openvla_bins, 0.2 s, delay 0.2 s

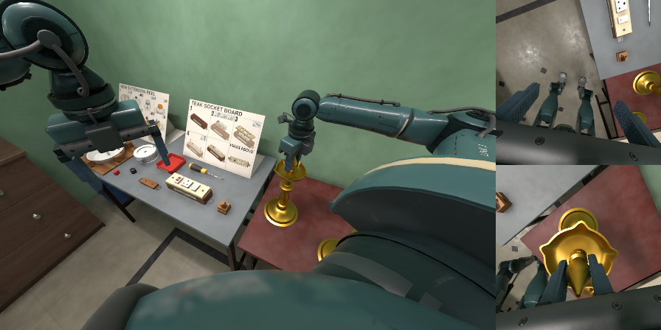R 147 2 569, 0 73 68, 76 -44 48, 29. L -222 10 329, 0 73 68, 84 -37 40, 110. Base. Camera 674, 0 -73 -68

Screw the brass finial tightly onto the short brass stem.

129 128 128 128 186 182 38 128 128 128 128 128 128 255 128 128 128
